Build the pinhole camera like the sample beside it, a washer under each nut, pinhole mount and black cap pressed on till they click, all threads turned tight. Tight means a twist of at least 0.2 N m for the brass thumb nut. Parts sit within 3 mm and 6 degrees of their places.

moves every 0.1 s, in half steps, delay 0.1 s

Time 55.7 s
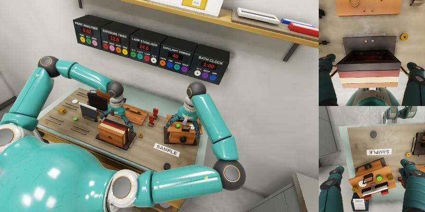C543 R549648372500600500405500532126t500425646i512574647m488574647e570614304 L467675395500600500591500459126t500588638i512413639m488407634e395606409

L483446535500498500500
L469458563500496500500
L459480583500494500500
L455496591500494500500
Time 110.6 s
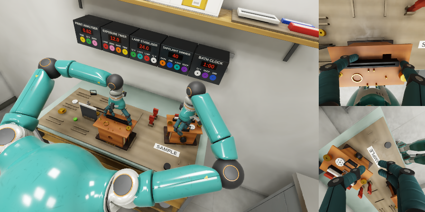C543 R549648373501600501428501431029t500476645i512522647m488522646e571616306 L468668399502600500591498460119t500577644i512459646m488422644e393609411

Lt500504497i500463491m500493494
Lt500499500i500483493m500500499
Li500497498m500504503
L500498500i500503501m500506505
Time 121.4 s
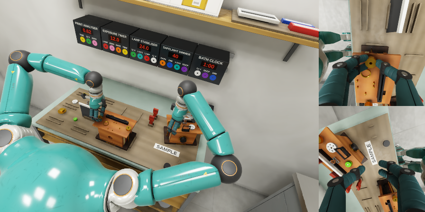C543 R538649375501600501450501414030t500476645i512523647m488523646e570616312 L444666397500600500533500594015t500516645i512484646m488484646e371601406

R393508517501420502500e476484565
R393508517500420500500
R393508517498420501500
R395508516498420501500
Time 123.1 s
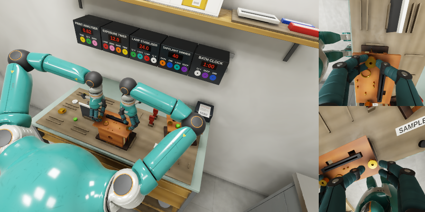C543 R483660383501600501579500439031t500476645i512523647m488523646e550616352 L444666397500600500533500594015t500516645i512484646m488484646e371600405

R500524500500492500500
R500524500500496500500
R500522500
hold
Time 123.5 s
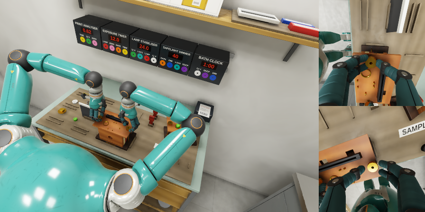C543 R483664383501600501583500444031t500476645i512523647m488523646e551618353 L444666397500600500533500594015t500516645i512484646m488485646e371600405

hold
R500500500
hold
Rt500504500i500496500m500497500
Ri500495500m500496500
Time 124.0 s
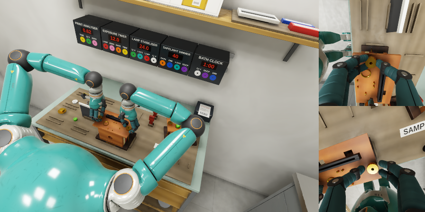C543 R483666383501600501583500444030t500476645i512523647m488523646e551619353 L444666397500600500533500594015t500516645i512484646m488485646e371600405

Rt500505500i500495500
Rt500504500i500495500m500496500
Rt500504500i500496500m500496500
Rt500502500i500498500m500499500
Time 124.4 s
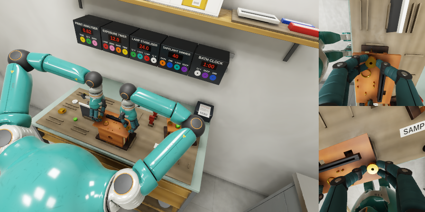C543 R483666383501600501583500444020t500481645i512518647m488518646e551619353 L444666397500600500533500594015t500516645i512484646m488485646e371600405

Rt500506498i500495498m500496499
Rt500511496i500492497m500493498
R501500502500506500500t500512495i500491497m500491497
R501500502500544500500t500512495i500491497m500491497e498484494
R501500502500584500500m500491497 L501500502500504500500
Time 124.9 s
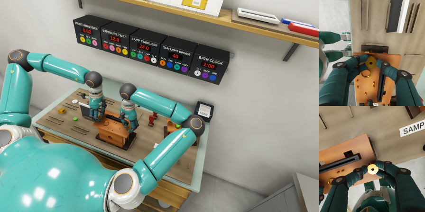C543 R483666383501600501580500440015t500484645i512515646m488516646e551619353 L444666397500600500533500594015t500516645i512484646m488485646e371600405

R501500502501602502500 L501500502500532500500
R501500502501606502500e500482490 L501500502500562500500
R500500500500606500500 L500500500500578500500
R500498500500606500500e499476488 L500500500502580499500
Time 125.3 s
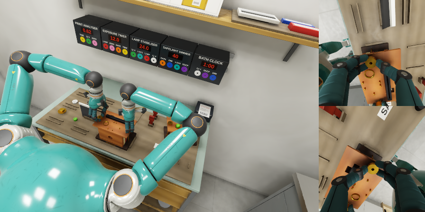C543 R484666383501600501518501402015t500484645i512515646m488516646e551615351 L444666397500600499559500580015t500516645i512484646m488485646e371602406

R500500500501608502500 L500500500502580499500
R500500500501608502500e499478488 L500500500500580500500e502510506
R500500500501606502500 L501500502501580502500
R500500500500606500500 L500500500500580500500
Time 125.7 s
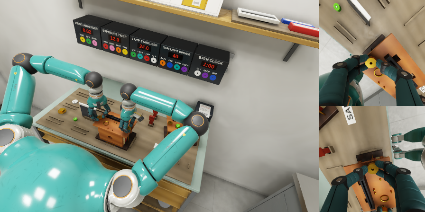C543 R484666383501600501443501418015t500484645i512515646m488516646e551611349 L444666397500600500594500533015t500517645i512484646m488485646e371605408

R500500500500606500500e494480492 L502500499500580500500
R498500501501606502500 L500500500500580500500
R500500500501608502500e496476488 L500500500500580500500e499512506
R500500500501608502500 L500500500500580500500
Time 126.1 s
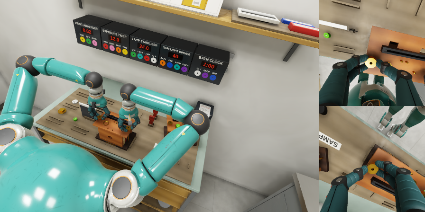C543 R484666383501600501402501482015t500484645i512515646m488516646e550607347 L444666397500600500597500475015t500516645i512484646m488485646e372609410

R498500501500606500500e493476490 L500500500500580500500
R498500501500606500500 L500500500500580500500
R498500501500608500500 L500500500500580500500
R498500501501608502500e492478489 L500500500500580500500e501512504
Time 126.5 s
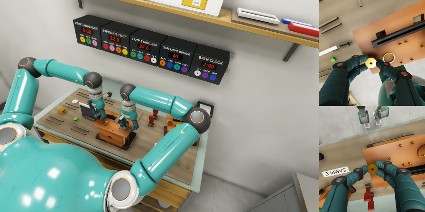C543 R484666383501600501418500558015t500483645i512515646m488516646e549602345 L444667397500600501566500425015t500517645i512484646m488485646e372612412

R498500501501606502500 L500500500500580500500
R498500501500606500500e489474488 L500500500500580500500
R498500501498606501500 L500500500500580500500
R498500501500608500500 L500500500500580500500
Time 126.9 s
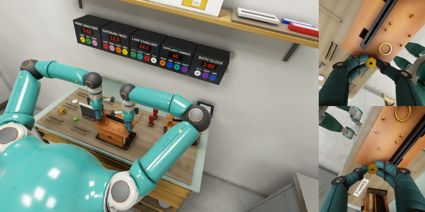C543 R484666383501600501483499599015t500483645i512515646m488515646e547597343 L444667397500600501513501401015t500517645i512485646m488485646e372615413

R498500501500608500500e496496498 L501500502500580500500e500512507
R498500501500606500500 L501500502500580500500
R498500501501606502500e501502502 L501500502500580500500
R498500501500606500500 L500500500500580500500
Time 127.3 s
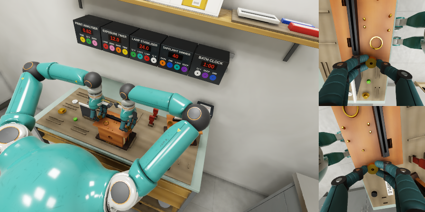C543 R483666383501600501558499581015t500483645i512515646m488516646e545595342 L444667397500600501456501410015t500517645i512485646m488485646e372618414

R500500500500608500500e502504503 L501500502500580500500t500489496m500509497
R500500500500608500500 L501500502500580500500
R500500500500606500500 L501500502500580500500
R500500500500598500500 L500500500500580500500e501514504
